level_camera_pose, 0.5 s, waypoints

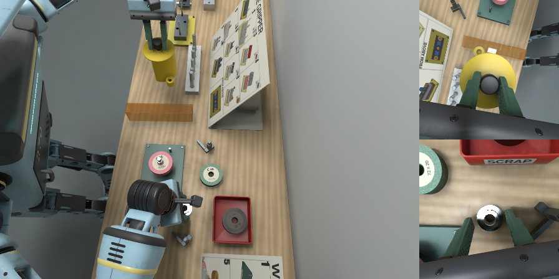R -56 749 122, 29 95 5, 19 -1 -98, 50. L -130 523 527, -1 94 -35, -100 0 1, 27. Camera 777, 2 91 42, 100 -3 0
R486687281529595505519499402050 L467631382499594465400500501027

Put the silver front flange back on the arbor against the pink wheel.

R486688281530595505519499402012 L467630382500594465400500501000
